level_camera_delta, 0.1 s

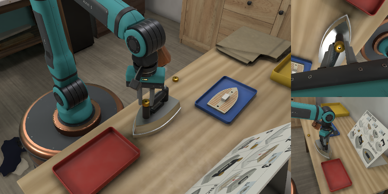R -4 547 579, 0 100 0, -99 0 10, 24. Camera 668, -1 68 74, 100 1 0

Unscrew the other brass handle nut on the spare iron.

R500499500500425500488
